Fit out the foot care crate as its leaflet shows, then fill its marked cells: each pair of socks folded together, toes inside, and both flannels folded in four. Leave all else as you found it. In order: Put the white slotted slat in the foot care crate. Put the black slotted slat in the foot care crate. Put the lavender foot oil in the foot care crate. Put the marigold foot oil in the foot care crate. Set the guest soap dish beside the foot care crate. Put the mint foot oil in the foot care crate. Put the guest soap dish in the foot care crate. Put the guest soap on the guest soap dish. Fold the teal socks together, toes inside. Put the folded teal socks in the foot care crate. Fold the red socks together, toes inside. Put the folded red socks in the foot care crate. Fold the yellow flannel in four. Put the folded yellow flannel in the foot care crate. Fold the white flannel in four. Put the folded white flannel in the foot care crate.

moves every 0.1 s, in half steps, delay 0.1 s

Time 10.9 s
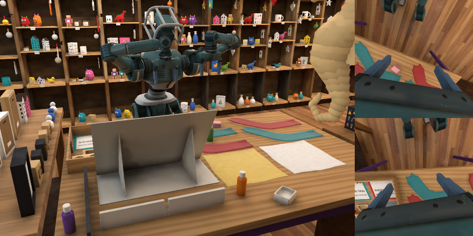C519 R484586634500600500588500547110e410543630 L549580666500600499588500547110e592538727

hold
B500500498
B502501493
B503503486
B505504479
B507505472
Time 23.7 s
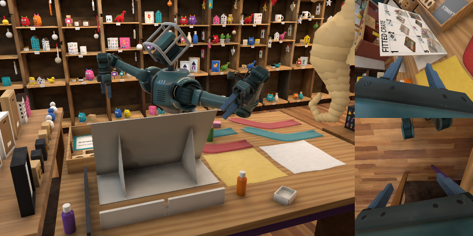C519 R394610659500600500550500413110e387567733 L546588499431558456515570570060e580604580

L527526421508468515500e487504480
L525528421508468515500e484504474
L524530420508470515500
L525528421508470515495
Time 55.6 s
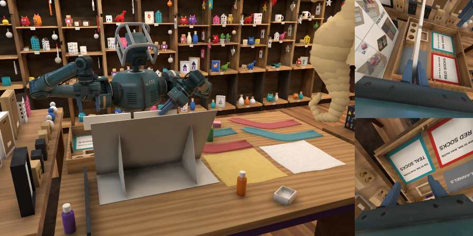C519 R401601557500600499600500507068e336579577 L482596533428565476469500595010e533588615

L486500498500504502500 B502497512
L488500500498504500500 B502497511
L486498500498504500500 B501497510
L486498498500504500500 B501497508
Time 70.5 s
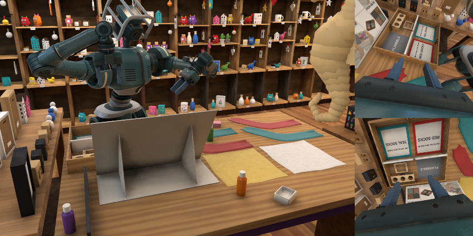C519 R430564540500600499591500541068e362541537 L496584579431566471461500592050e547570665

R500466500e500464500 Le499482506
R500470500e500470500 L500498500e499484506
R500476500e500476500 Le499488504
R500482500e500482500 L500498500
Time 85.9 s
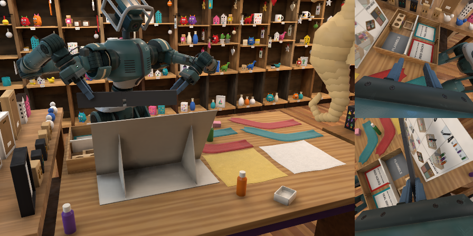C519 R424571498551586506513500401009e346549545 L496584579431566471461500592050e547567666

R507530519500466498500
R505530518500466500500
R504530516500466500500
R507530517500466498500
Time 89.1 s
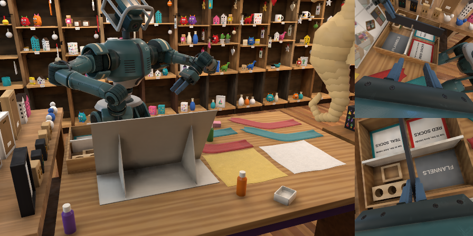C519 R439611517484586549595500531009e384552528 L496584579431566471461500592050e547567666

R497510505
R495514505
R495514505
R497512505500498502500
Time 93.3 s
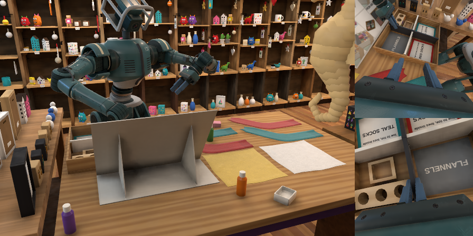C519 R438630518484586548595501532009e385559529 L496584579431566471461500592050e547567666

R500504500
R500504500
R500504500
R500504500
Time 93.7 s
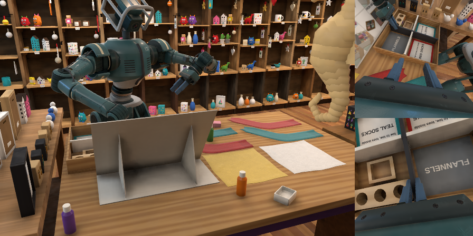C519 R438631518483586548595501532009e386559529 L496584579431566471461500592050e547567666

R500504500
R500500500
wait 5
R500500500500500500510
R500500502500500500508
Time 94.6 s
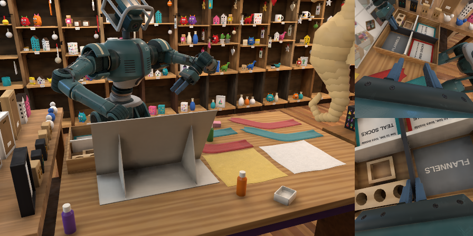C519 R438631518483586548595501532013e386559529 L496584579431566471461500592050e547567666

hold
hold
hold
R499488496
R502472490
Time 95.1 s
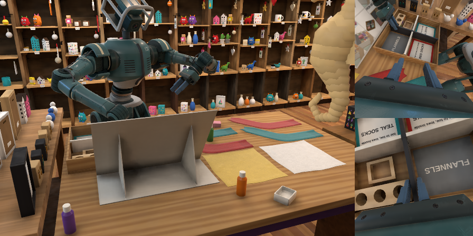C519 R438630518483586548595501532017e386559529 L496584579431566471461500592050e547567666

R504460485
R506460487
R504460487
R504462487
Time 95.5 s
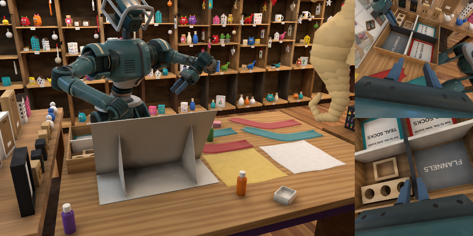C519 R439622515484586548595501531017e386556528 L496584579431566471461500592050e547567666

R503474491
hold
hold
hold
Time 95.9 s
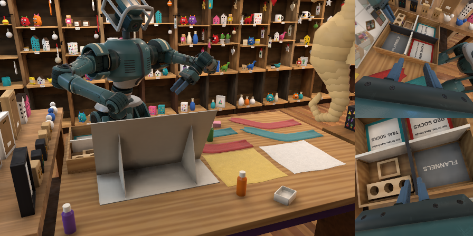C519 R439618514483586548595501532017e387555528 L496584579431566471461500592050e547567666

R496490499500514500503
R493480495502528500505
R491474493504536499500
R491476491504536499500
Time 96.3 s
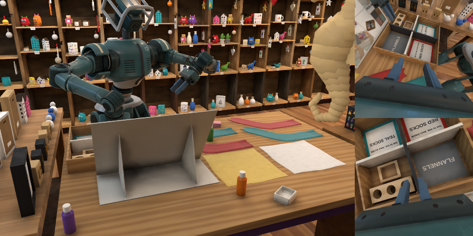C519 R438615513492586551599500515022e382554529 L496584579431566471461500592050e547567666

R493476493504536499500
R493476493504534499505
R491476493504534499500
R491476491504534499503
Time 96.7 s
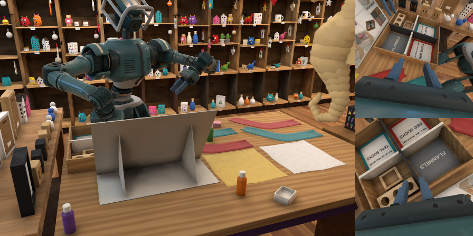C519 R436610512506584554599500490027e376554530 L496584579431566471461500592050e547567666

R493476491504536499500
R493476491504536499500
R493476491504534499500
R493478491504534499504
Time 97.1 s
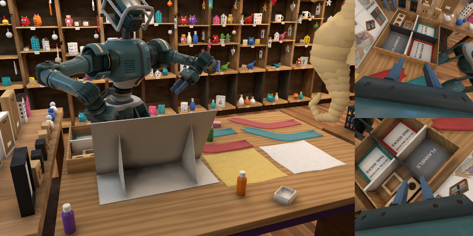C519 R434605510520583553593500464030e369553532 L496584579431566471461500592050e547567666

R492484489504534497500
R492488485502534498500
R492492485502534498500
R492492485501536496500
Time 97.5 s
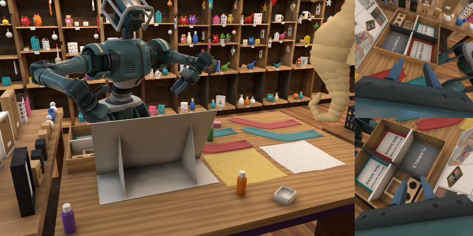C519 R433602507534581547582499442034e362552535 L496584579431566471461500592050e547567666

R491494483503536495500
R491494481504534497503
R491494481502534498500
R491494483501534496503
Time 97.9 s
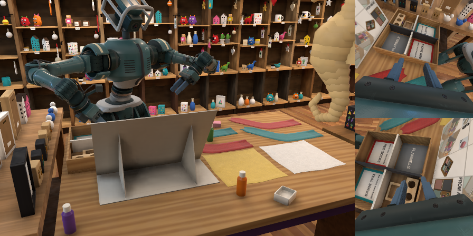C519 R431601503547580538564499423037e355552538 L497584579431566471461500592050e547567666

R491494483501536496500
R491494481502536498500
R491494481502534498500
R489494481501534496500
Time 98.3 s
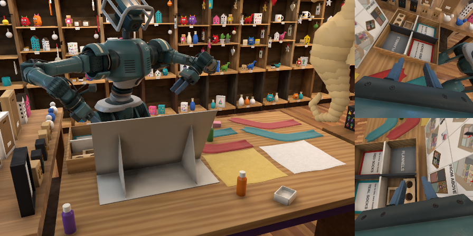C519 R429599499557578525542499409039e349552542 L496584579431566471461500592050e547567666

R489496481501534496500
R489494481503536495504
R491494481504536497500
R489494479502534498504
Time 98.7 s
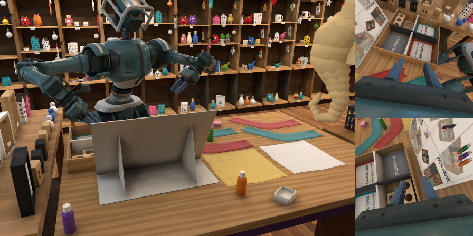C519 R427598495564576511517500401043e343552547 L496584579431566471461500592050e547567666

R489496479501534496500
R489498477501534496500
R488500473499534494500
R490500471495534493500
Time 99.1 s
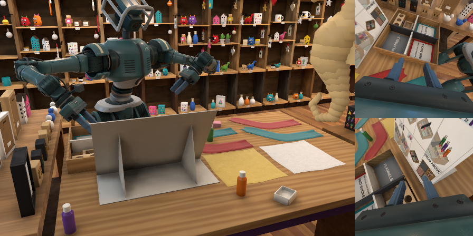C519 R425597490568574495492500400044e339551551 L496584579431566471461500592050e547567666

R490502471495534493500e483506519 Le500498500
R489504469495534493500
R489504465495534493500
R489506467495534493500
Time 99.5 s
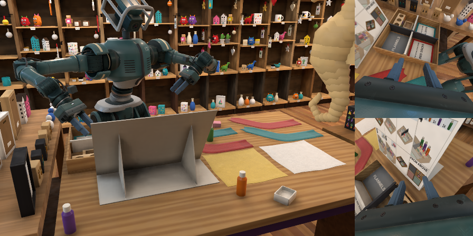C519 R423598484568569475468497405044e336552554 L496584579431566471461500592050e547566666

R489504467493534493500
R487504468493534493500
R487504468493534493500
R487504468495536493500
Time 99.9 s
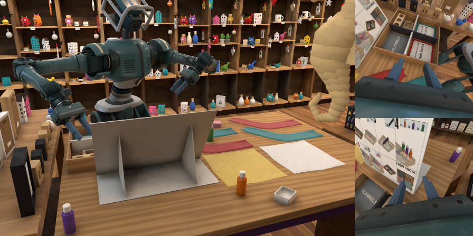C519 R420599477563564456445495416044e335551556 L496584579431566471461500592050e547566666

R485502468495536493500
R485502470495534491503
R485504470493534491500
R485504468493534493500
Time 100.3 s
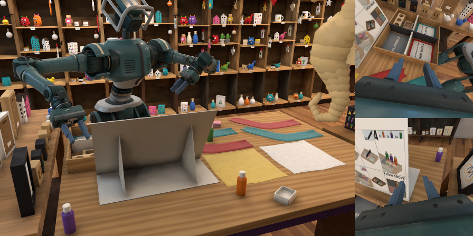C519 R418599471553558439426496432047e335551555 L496584579431566471461500592050e547566666

R485504468495536493500
R483502468495536491500
R483502470493536491500
R484500472493532491500
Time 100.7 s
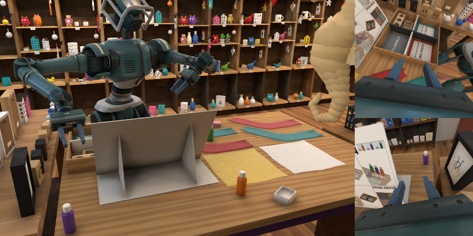C519 R415600465542553426413499450047e337552554 L496584579431566471461500592050e547566666

R491498483495520495500
R495500493
R500500500500502500500
R500500500
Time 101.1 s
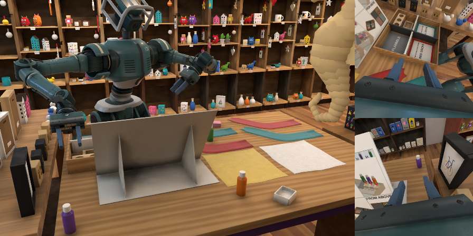C519 R413600462534550420408500461047e338552552 L496584579431566471461500592050e547566666

R501502496
R504512475500502500500
R509524454500502500503
R512528442498504498500
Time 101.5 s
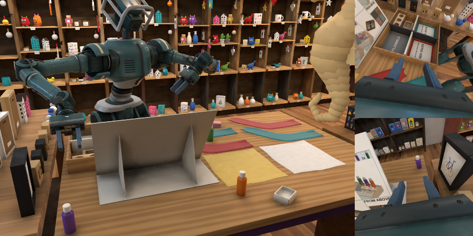C519 R414603457533550420408500462050e342553548 L496584579431566471461500592050e547566666

R511528440
R511528440498504500500
R511528440498504500503
R513528439e555506463
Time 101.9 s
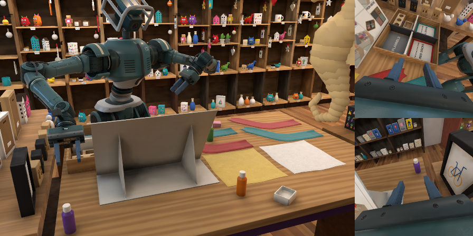C519 R417609444531549419407500464053e352555540 L496584579431566471461500592050e547566666

R511526440498504498500
R511524440
R512528442498504500503
R511528440498504500500
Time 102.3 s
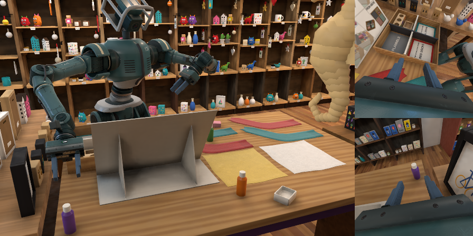C519 R419615431530548418406500466056e365557534 L496584579431566471461500592050e547566666

R512526444
R507518465
hold
hold
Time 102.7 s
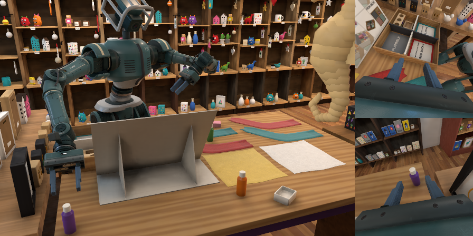C519 R421619424529548417406500467056e376561531 L497584579431566471461500592050e547566666

hold
hold
R500498500
Re494508501 L500498500e500506498
Re492510501 Le499510496
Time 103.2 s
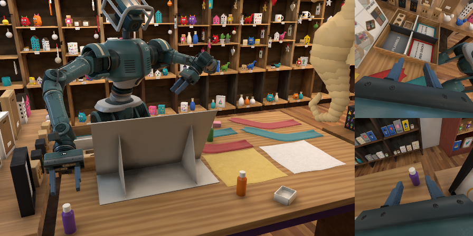C519 R421619424529548417406500467056e375561531 L496584579431566471461500592050e547566666

Re492508501 Le501512496
Re492506499 Le501512496
Re490510501 Le501516496
R500498500e490512501 Le501516494
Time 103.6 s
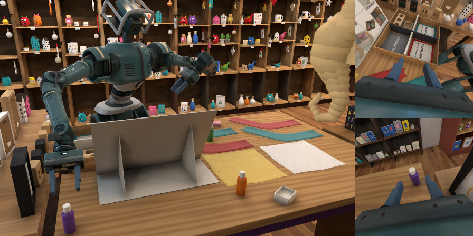C519 R421619424529548417405500467056e373563531 L497584579431566471461500592050e547570665

Re490512501 Le501518494
Re490516501 Le501520492
Re488520504 Le501522492
R500500500e488522504 Le501520492
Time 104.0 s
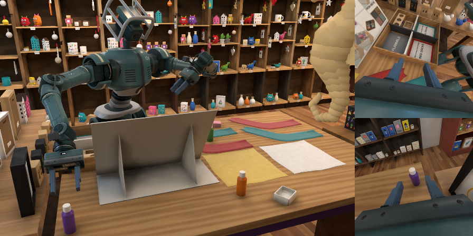C519 R421619424529547417405500467056e372565531 L497584579431566471461500592050e547573664

R502500502e490522503 Le499520490
Re490522503 L500500500e499520490
R500500500e492522503 Le499520492
R500502500e492524503 Le499518492
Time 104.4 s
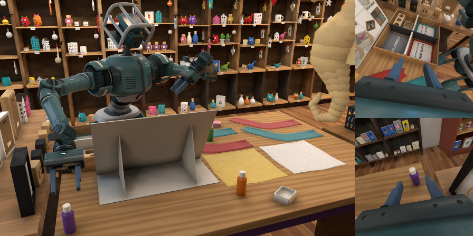C519 R421618424529547417405500467056e369570532 L496584579431566471461500592050e547577662

Re494522503 L500502500e497516492
R500500500500500498500e494518503 Le497512494
R500502500e496516503 Le499510494
Re498512500 L500500500
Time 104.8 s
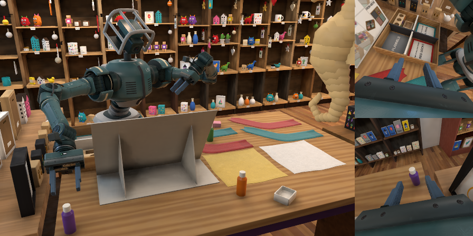C519 R421619424529547417405500468056e368576533 L496584579431566471461500592050e547581660

hold
hold
hold
hold
hold
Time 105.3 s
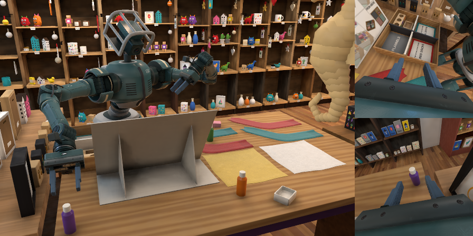C519 R421619424529547417405500468056e368576533 L496584579431566471461500592050e547581660

hold
R494500501 B500500502
R486500502500502500500 B499499504
R478500501500504500500 B499499507
R470502500500504500500 B499499510
R464502501500506500500 B499498513
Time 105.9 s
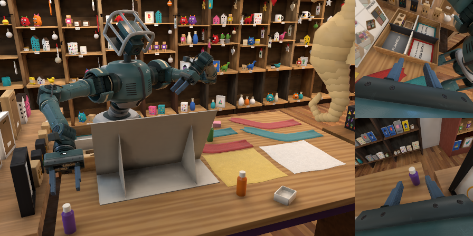C519 R421619424529547416405500468056e367577533 L497584580431566470460500591050e546581663

R456500503500506500500 B498498515
R448500502500506500500 B497497517
R444500502500508500500 B497497519
R442500503500508500500 B497497521
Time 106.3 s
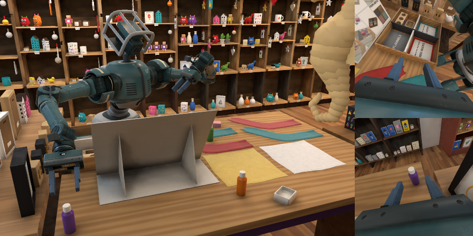C519 R420619424529547416405500468056e365578532 L499584583433566466455500589050e544581668

R438502503500510500500 B498497523
R434500504500510500500 B497497523
R434502504502510500500 B497497524
R430502502502510500500 B497497524
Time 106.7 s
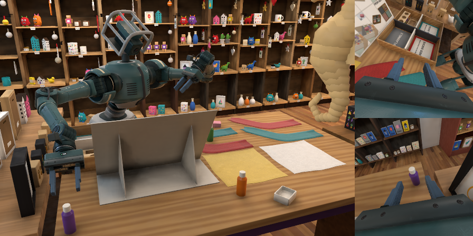C519 R421619424528547416405500468056e364580531 L502584588435566462449500586050e541581676

R434500504500508500500 B497496524
R436502504500508500500 B497496522
R438502503500508500500 B497497521
R442500503500508500500 B497497520
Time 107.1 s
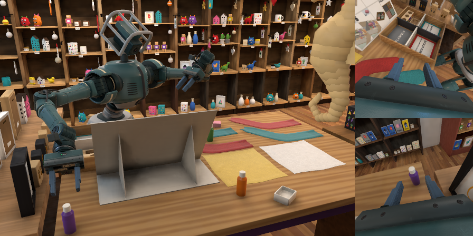C519 R420619424529547417405501468056e363583531 L505584593438566458444500583050e538581684

R446500502500508500500 B498497519
R452500501500508500500e478516513 B498498517
R460502502500506500500e480516513 B498498515
R468500503500504500500e483514511 B498498513
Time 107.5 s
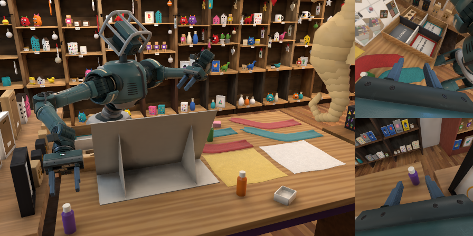C519 R421619424529547417405501468056e362586531 L506584597440566454439500579050e534582689

R474500500500504500500 B499499510
R482502501 B499499506
R490500501 B500500503
hold
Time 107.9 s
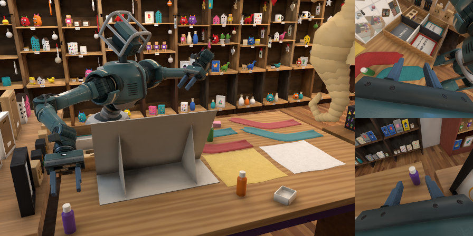C519 R421619424529547417405500467056e362587531 L507584600441566453437500578050e533582692

hold
hold
hold
R500502498
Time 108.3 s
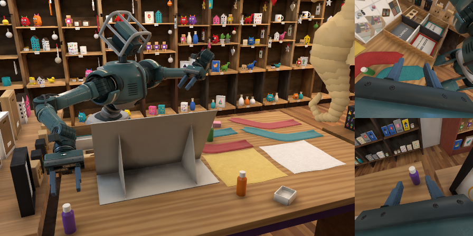C519 R421619424529547417405501467056e362587531 L507584600442566453437500578050e533582692

R501504496
R503506493
R505508491
R502508490
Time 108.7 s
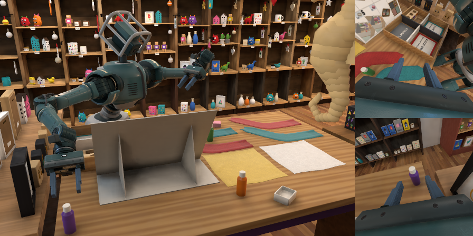C519 R422620422529547417405500467056e364586530 L507584600442566453437500578050e533582692

R505506491
R503506491
R503508491
R503508491
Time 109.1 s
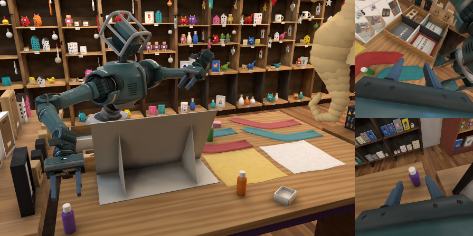C519 R422622420529547417405501467056e366585529 L507584600442566453437500578050e533582692

R503506491
R503506491
R503506491
R505508491
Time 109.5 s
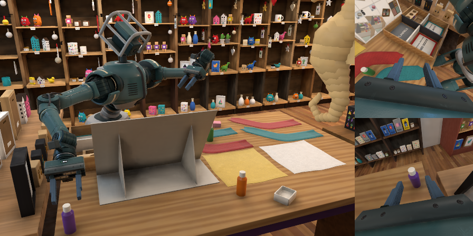C519 R423623419529547417405501467056e368584528 L507584600442566453437500578050e533582692

R505508491
R503508491
R503506491
R503506491
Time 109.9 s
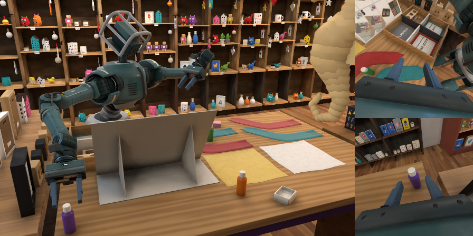C519 R424625417529547417405501467056e371584526 L507584600442566453437500578050e533582692

R503506491
R503506491
R505506491498500500500
R503508491
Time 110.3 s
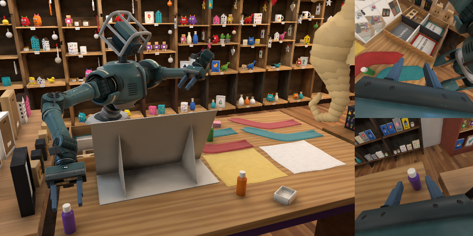C519 R424626415529547417405501467056e374583525 L507584600442566453437500578050e533582692

R503508491
R503506491
R503506491
R503506491
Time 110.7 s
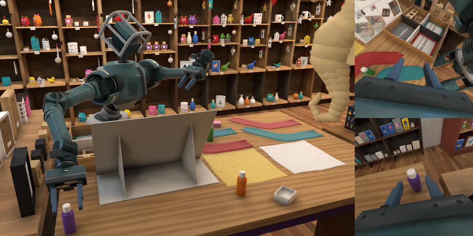C519 R425628413529547416405500467056e376583524 L507584600442566453437500578050e533582692

R505508491500500500497
R502506490
R504506489
R502506490
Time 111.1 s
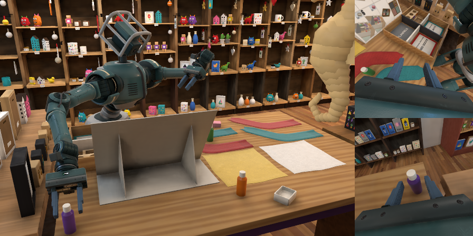C519 R426629411529547417405500467053e380582523 L507584600442566453437500578050e533582692

R505506491
R505504491
R502506490
R503506491
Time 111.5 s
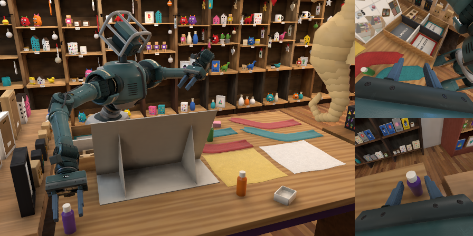C519 R427630409529547416405500467053e384583522 L507584600442566453437500578050e533582692

R503506491
R504504489
R505504491
hold
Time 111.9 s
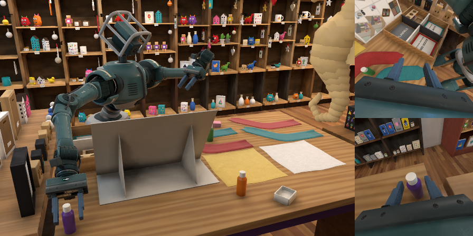C519 R427631407529547416405500468053e387584521 L507584600442566453437500578050e533582692

hold
hold
R500500500500500500495
hold
R500500500500500500495
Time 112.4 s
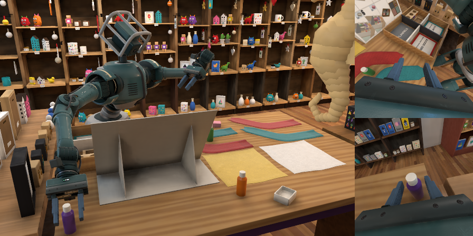C519 R427631407529547416405500468048e388584521 L507584600442566453437500578050e533582692

R500500500500500500495
hold
R500500500500500500495
hold
